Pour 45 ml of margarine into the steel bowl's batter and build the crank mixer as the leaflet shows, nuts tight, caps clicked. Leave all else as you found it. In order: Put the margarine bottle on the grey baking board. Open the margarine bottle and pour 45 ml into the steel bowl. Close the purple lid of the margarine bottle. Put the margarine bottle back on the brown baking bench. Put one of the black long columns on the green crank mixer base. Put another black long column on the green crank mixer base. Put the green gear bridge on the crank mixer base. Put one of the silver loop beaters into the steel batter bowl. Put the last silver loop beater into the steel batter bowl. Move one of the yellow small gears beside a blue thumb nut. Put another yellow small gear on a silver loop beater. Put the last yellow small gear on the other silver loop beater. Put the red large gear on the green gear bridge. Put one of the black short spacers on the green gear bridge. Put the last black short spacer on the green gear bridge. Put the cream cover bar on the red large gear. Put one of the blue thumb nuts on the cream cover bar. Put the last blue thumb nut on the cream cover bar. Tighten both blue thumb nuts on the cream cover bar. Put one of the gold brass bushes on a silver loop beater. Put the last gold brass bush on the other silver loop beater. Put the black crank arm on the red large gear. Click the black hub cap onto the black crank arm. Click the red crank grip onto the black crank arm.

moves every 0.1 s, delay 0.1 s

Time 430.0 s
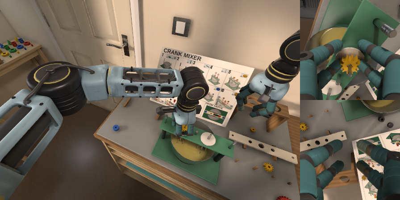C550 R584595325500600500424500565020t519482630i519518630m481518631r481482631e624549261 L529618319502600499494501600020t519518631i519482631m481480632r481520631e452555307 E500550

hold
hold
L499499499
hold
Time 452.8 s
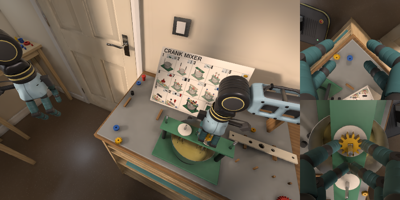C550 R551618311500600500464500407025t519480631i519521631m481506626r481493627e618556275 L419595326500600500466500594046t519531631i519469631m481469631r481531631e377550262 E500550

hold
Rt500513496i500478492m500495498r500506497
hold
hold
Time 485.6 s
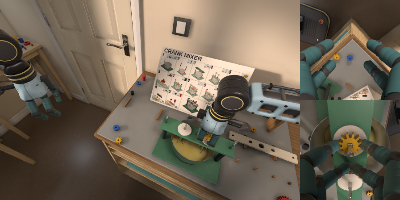C550 R551618312500600500458500409025t519480631i519521631m481506626r481494627e618556276 L419595326500600500466500594046t519531631i519469631m481469631r481531631e377550262 E500550

Rt500511497i498482494
Ri498481493
Rt500512496i498481493m500498499
Ri498481493
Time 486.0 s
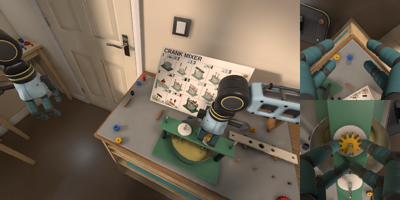C550 R551618312500600500458500409025t519480631i519521631m481506626r481494626e618556276 L419595326500600500466500594046t519531631i519469631m481469631r481531631e377550262 E500550

Ri497481493m500499499r500501500
Ri497481493m500498499r500502500
Ri497480492
Ri498480492r500503499
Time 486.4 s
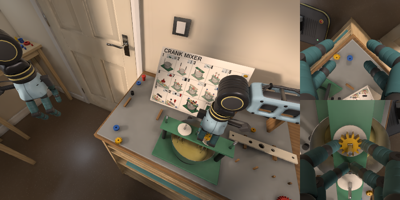C550 R551618312500600500458500409025t518480631i519521631m481506626r481494627e618556276 L419595326500600500466500594046t519531631i519469631m481469631r481531631e377550262 E500550

Ri497480493r500502499
Ri497481493m500499500r500501499
Rt500508498i498487496 Lt500503500i500496500m500496500r500504500
Rt500502499i499496499m500499500r500501500
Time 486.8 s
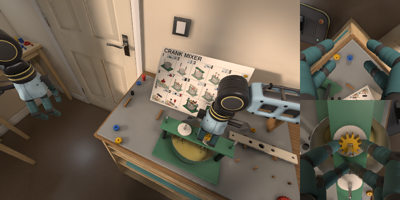C550 R551618312500600500458500409025t518480631i519521631m481506626r481494627e618556276 L419595326500600500466500594046t519531631i519469631m481469631r481531631e377550262 E500550

Rt500499500i500501500m500501500r500499500 Li500497500
Rt500497500i500503500m500503500r500497501
Rt500495500i500505500m500507501r500493501
Rt500488500i500512500m500521503r500479503
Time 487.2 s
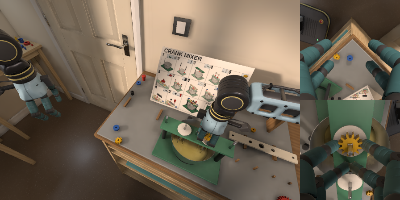C550 R551618312500600500458500409031t518477631i519524631m481508627r481492627e618556276 L419595326500600500466500594052t519534631i519466631m481466631r481534631e377550262 E500550

Rt500488500i500510500m500520504r500480503
Rt500495500i500504500m500516503r500484503
Rt500501500
Ri500498500m500505501r500496501
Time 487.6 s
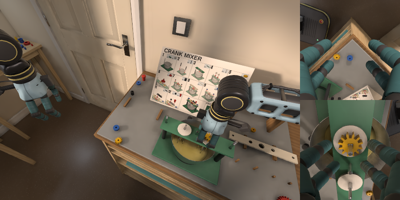C550 R551618311500600500458500409050t518467631i519533631m481527631r481472631e618556276 L419595326500600500466500594052t519534631i519466631m481466631r481534631e377550262 E500550

L502501499500499500500
Rr500498500 L506506499500495500500
L511513500500490500500
L517519500500485500500
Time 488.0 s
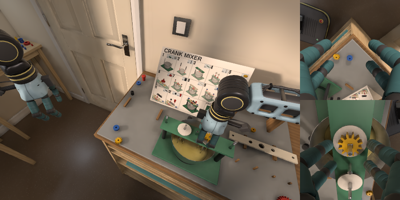C550 R551618311500600500458500409047t518469631i519531631m481531631r481469631e618556276 L421598326500600500461500592052t519534631i519466631m481466631r481534631e378550263 E500550

R500498499 L521523500500481500500
R500493499 L522525500500479500500
R501487499 L522526500500479500500
R503482499 L523526500500479500500
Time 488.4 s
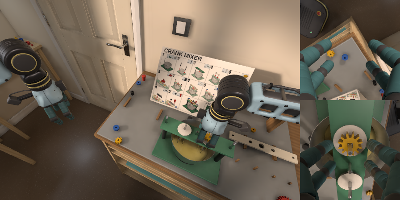C550 R551617311500600500458500409047t518469631i519531631m481531631r481469631e618555275 L427605326500600499442501582052t519534631i519466631m481466631r481534631e379552268 E500550

R507479501e503489496 L523526500501479500500e507504516
R513480504 L523526500501479500500
R520482506 L522526500501479500500
R524484508 L523526500500479499500
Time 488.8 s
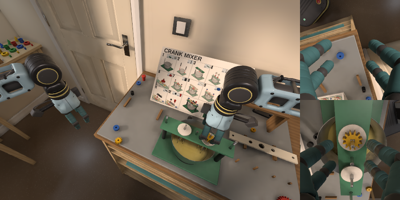C550 R554610312500600500458500409047t518469631i519531631m481531631r481469631e620552272 L435615327499600499423500564052t519534631i519466631m481466631r481534631e382554273 E500550

R526486509 L523525500500479499500
R526487509 L522525500500479500500
R526488509500500500500 L522526500501479500500
R526488510 L522526500501479500500
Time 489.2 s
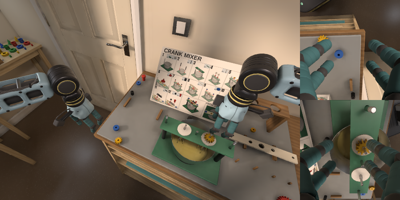C550 R564605316500600500458500409047t518469631i519531631m481531631r481469631e623551267 L444626327500600499408500538052t519534631i519466631m481466631r481534631e386558280 E500550

R527488509 L522526500501479500500
R527487509 L522526500500479500500
R526488509 L522526500500479499500e516511516
R525488509 L522526500501479499500
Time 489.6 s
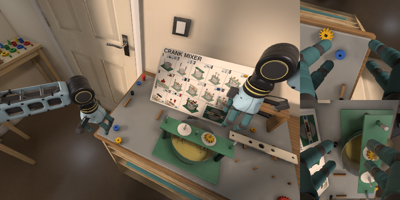C550 R574600320499600500458500409047t518469631i519531631m481531631r481469631e624550263 L452635328500600499401500513052t519534631i519466631m481466631r481534631e392562285 E500550

R524489509 L522525500501479500500
R521489508 L521525500501480500500
R518491506 L520524500500481500500
R514492504 L516520500501484499500
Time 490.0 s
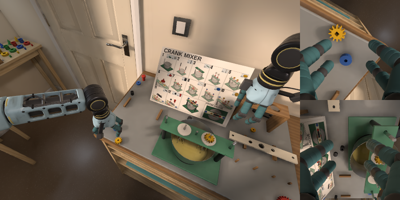C550 R582597323499600500458499409047t518469631i519531631m481531631r481469631e625550261 L460645328500600499401499487052t519534631i519466631m481466631r481534631e398567290 E500550

R510494503 L512515500501487499500
R506496501 L507509499
L503503499500497500500
hold
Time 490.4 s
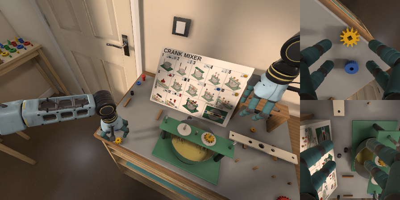C550 R585595324499600500458500409047t518469631i519531631m481531631r481469631e625550260 L464649328500600500403500476052t519534631i519466631m481466631r481534631e400570292 E500550

hold
hold
hold
hold
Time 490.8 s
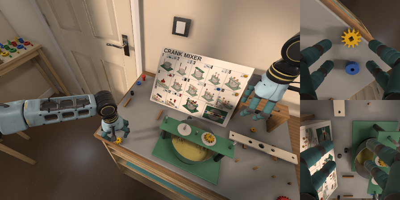C550 R585595324500600500458500409047t518469631i519531631m481531631r481469631e625550260 L464649328500600499403500476052t519534631i519466631m481466631r481534631e401570292 E500550

R498500499
hold
hold
R499499499
